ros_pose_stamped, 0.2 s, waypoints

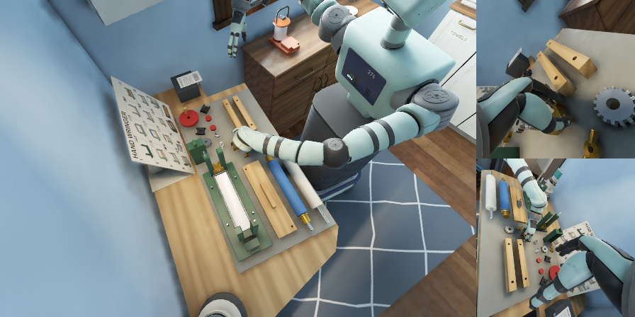R 450 -309 315, 0 0 -100, 77 64 0, 81, tips 13 -10 103, 18 89 104, 3 90 105. L 566 -84 37, 0 0 -100, 0 100 0, 28, tips 13 -20 104, 18 -60 105, 3 -60 105. Base. Camera 740 396 875, -14 -43 -89, -91 41 -6
right_pose: {position: {x: 0.4504, y: -0.3092, z: 0.3153}, orientation: {x: 0.424, y: 0.906, z: 0.000, w: 0.002}}
right_gripper: {position: 0.0806}
right_thumb: {thumb_x: 0.0127, thumb_y: -0.0104, thumb_z: 0.1033}
right_index: {index_x: 0.0178, index_y: 0.0891, index_z: 0.1042}
right_middle: {middle_x: 0.0034, middle_y: 0.0897, middle_z: 0.1052}
left_pose: {position: {x: 0.5657, y: -0.0840, z: 0.0367}, orientation: {x: 0.001, y: 1.000, z: -0.002, w: 0.002}}
left_gripper: {position: 0.0275}
left_thumb: {thumb_x: 0.0132, thumb_y: -0.0196, thumb_z: 0.1043}
left_index: {index_x: 0.0178, index_y: -0.0597, index_z: 0.1052}
left_middle: {middle_x: 0.0032, middle_y: -0.0599, middle_z: 0.1052}
base: {forward: 0.0000, left: 0.0000, turn_left: 0.000}

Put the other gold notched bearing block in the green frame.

right_pose: {position: {x: 0.4504, y: -0.3093, z: 0.3153}, orientation: {x: 0.424, y: 0.906, z: 0.000, w: 0.002}}
right_thumb: {thumb_x: 0.0126, thumb_y: -0.0103, thumb_z: 0.1033}
right_index: {index_x: 0.0178, index_y: 0.0890, index_z: 0.1043}
right_middle: {middle_x: 0.0034, middle_y: 0.0896, middle_z: 0.1053}
left_pose: {position: {x: 0.5659, y: -0.0834, z: 0.0511}, orientation: {x: 0.001, y: 1.000, z: -0.002, w: 0.002}}
left_gripper: {position: 0.0129}
left_thumb: {thumb_x: 0.0150, thumb_y: -0.0463, thumb_z: 0.0955}
left_index: {index_x: 0.0174, index_y: -0.0417, index_z: 0.1002}
left_middle: {middle_x: 0.0042, middle_y: -0.0489, middle_z: 0.1022}
base: {forward: -0.0001, left: 0.0000, turn_left: 0.000}
